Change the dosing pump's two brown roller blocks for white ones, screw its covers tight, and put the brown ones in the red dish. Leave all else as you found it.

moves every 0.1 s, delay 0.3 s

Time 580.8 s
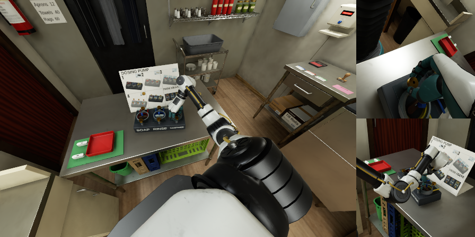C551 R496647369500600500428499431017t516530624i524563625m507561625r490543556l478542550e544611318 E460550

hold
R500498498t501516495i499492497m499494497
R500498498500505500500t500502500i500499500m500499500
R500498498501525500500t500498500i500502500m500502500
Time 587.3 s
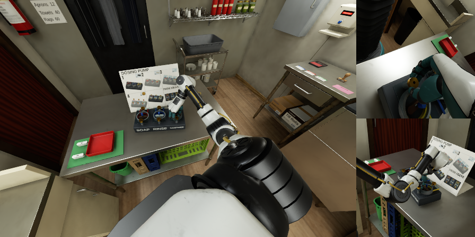C551 R496647369500600499425500434018t513530624i524563625m506562625r490543556l478542551e544611318 E460550

R500499499501552501500t502495500m500506500r500498506l501498505
R498499499501549500500t502497500i500502500m500505500r500499505l500499504
R497498499501548500500m501502500r500499503l500499503
R498498499501549500500t501501500m501500500r500500502l501498503
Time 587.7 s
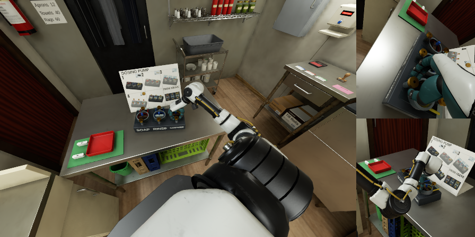C551 R496647370501600500400501501029t513524624i524569625m506568625r490542557l478541551e565609311 E460550

R499499500501550500500r500500502l501498503
R499499500501552500500m500499500r500500502
R499499500501553500500r500500502l500500502
R499498500501555499500r500500502
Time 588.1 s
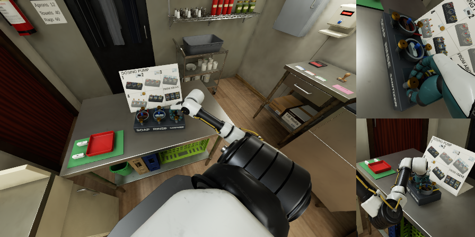C551 R496647369500600499423501564033t515523624i524570625m507571625r490541562l479539556e571613301 E460550

R499499500500557498500r500500502
R498499499500558498500r500500502l500501501
R499499499500555498500
R499498499501537498500r500499501
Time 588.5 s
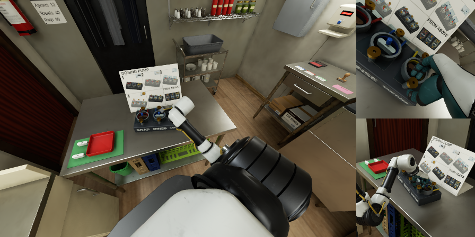C551 R496647370499600500488500599032t515524624i524570625m506570625r490541564l479538559e547630288 E460550

R500498499501517499500
hold
hold
hold
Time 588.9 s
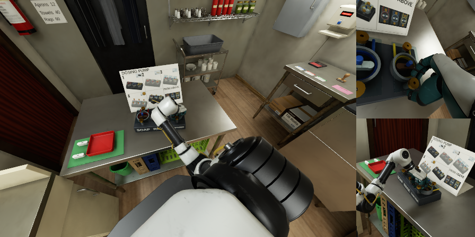C551 R496647370500600500549500587032t515524624i524570625m506570625r490540566l478539560e522633286 E460550

hold
hold
R499499498
hold
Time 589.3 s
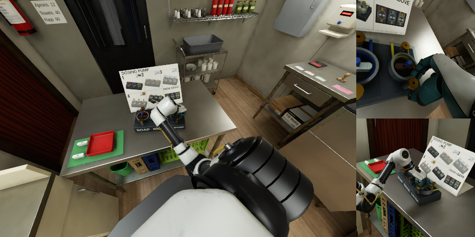C551 R496647370500600500550500587032t515524624i524570625m506570625r490540566l478539560e521633286 E460550

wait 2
Rt500510500i500491500m500490500
Rt500505499i500498500m500498499
Rt500502500i500498500m500497500
Ri500495500
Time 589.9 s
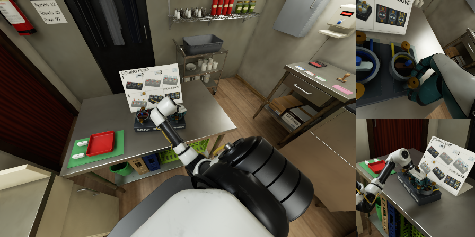C551 R496647370500600500550500587032t515524624i524570625m506570625r490540566l478539560e521633285 E460550

Rt500498500i500496500m500501500
Ri500495500m500501500
Rt501506499i499498499m500497499r500500499
Rt501513497i499495498m500493498r500500497l501500497
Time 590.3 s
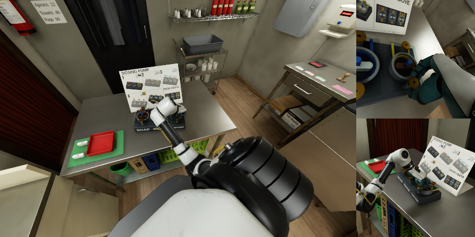C551 R496647370500600500550500587024t515527624i524566625m506566625r490540566l478539560e521633285 E460550

Rt501514497i499494498m499493498
Rr500500497
R500498499500490500500t501514496i499492498m499494498r500500497l501501497
R500498499500468500500t501516495i498491497m500492497
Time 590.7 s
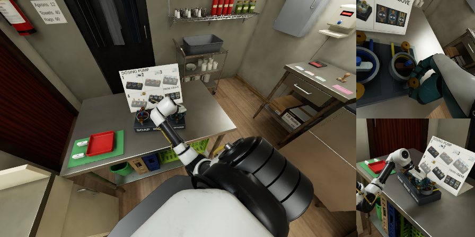C551 R496647370500600500550500587020t515529624i524564625m507564624r490540564l479539558e521633285 E460550

R500498499500451500500r500500497
R500498499500445500500t501519494i498490497m500492497r500500497l500500498
R500498499500445500500t502523492i498488496m500490496l500500498
R500498499500446500500t501524491m500489496r500501497l500500498
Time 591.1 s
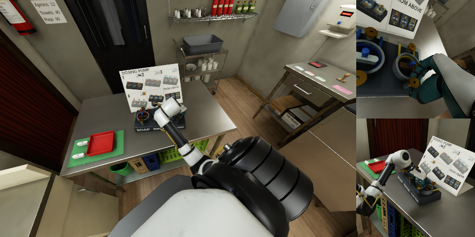C551 R497647370500600500524500597018t515530624i524563625m506564624r490540561l479540555e526634285 E460550

R499498499500447501500l500501498
R499498499500448501500
R499499499499449501500r500501499
R499499499499451501500
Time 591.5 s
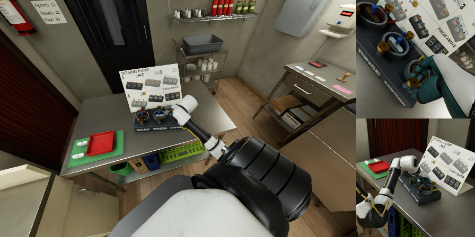C551 R496647370501600500449501586018t516531624i523563625m506564624r490540558l479540552e555627291 E460550

R499498499499452501500
R499498499499451501500m500489495r499502499l500501499
R499499499499449500500
R499499499500448500500
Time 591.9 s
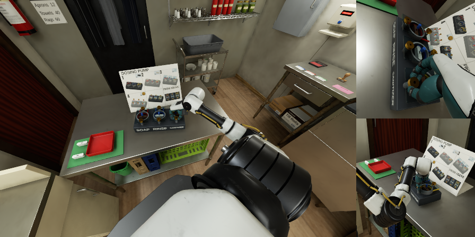C551 R496647369501600500405501532017t516531624i523563625m506564625r490541557l479541551e572610304 E460550

R499498499500446500500
R499498498500450500500
R499496498499469500500
R499495498
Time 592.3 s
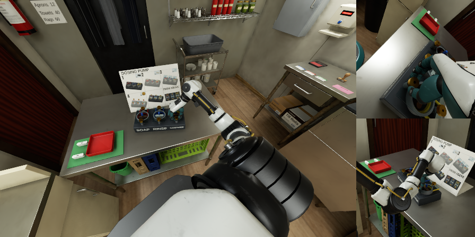C551 R496647369501600500408501461017t515531624i523563625m507564624r490543556l478542551e559610313 E460550

R500494498
R500494498
R500495499501501500500
hold
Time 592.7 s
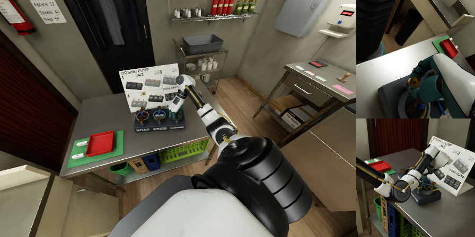C551 R496647369500600499429499430018t515530624i523562625m507564624r490543556l478542551e544611318 E460550

Rt501523491i499489496
Rt500516495i499493498m499493497
hold
hold
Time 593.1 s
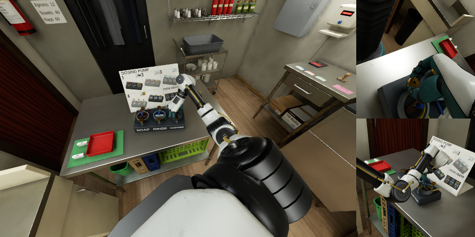C551 R496646369500600500428500430018t515530624i523562625m507564624r490543556l478542551e544611319 E460550

Rm500492497
R500498499
hold
hold
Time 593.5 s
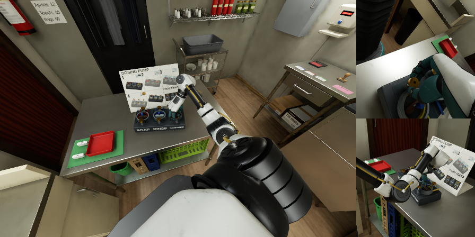C551 R496646369500600500428500431018t514530624i524563625m506564624r490543556l478542551e544610319 E460550

R500485496500502500500
R500474492500507500500
R499479480501520500500
R498491466501532499500t502517494m500491496
R497502459500539500500t503521493i499490497m500489496
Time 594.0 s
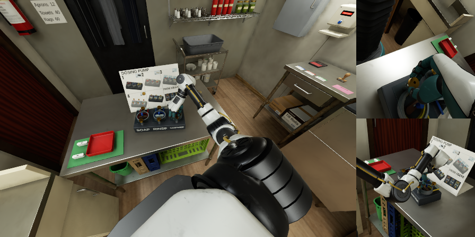C551 R496644369500600500427500431018t514530624i524563625m506564624r490543556l478542551e545610319 E460550

R496512463499542501500t503524491i498489496m499488495
R496522470499544501500
R495529478500542501500
R496534486501540501500
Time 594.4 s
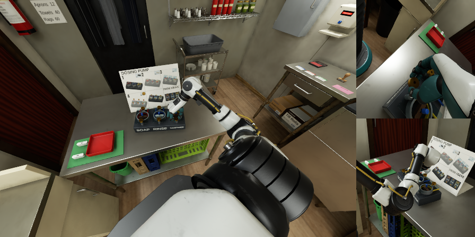C551 R495639358502600501406502465018t514530623i524563625m506564624r490543556l478542551e569605312 E460550

R497538490501539501500
R498538492501537500500
R498536492501533500500
R499530494500523499500
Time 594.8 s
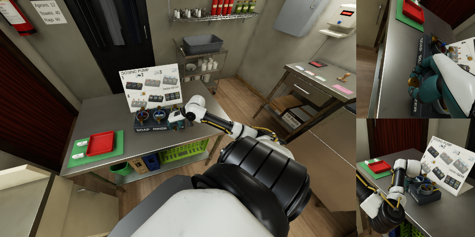C551 R494651349501600499403501523017t514531623i523563625m505564624r490543556l478542551e580609297 E460550

R499523497500511499500
R500516500501504499500t502520493i499490496m501489495
R500510500t502515496i499492498m501491497
R499504500
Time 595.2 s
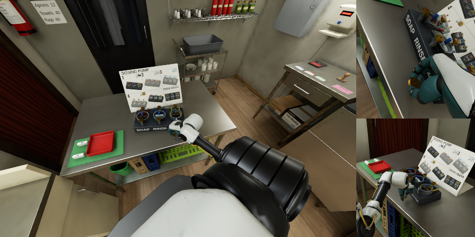C551 R494665346499600499422500563017t514531623i523563625m505564624r490543556l478542551e566628274 E460550

Rt502515495i499493498
Rt502516495
hold
hold
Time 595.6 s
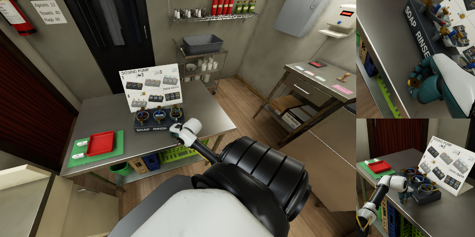C551 R494670346500600500425500566018t514530624i524563625m506564625r490543556l478542551e563630270 E460550

hold
R499500500
R498500500
hold
Rt502519494i498492498m499490496
Rt503522492i498491497m499489495
